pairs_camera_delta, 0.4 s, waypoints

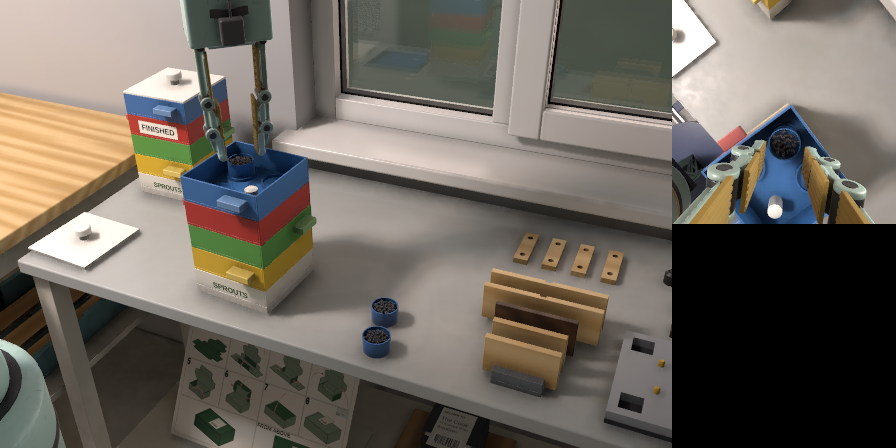R -149 -130 1168, 3 85 53, 96 -17 21, 47. Base. Camera 739, -3 -85 -52

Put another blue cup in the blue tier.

position x=+75 y=+4 z=-58 rotation rx=-0.7 ry=-9.6 rz=-5.7 grip=+3 | base forward=+0 left=+0 turn_left=+0.0
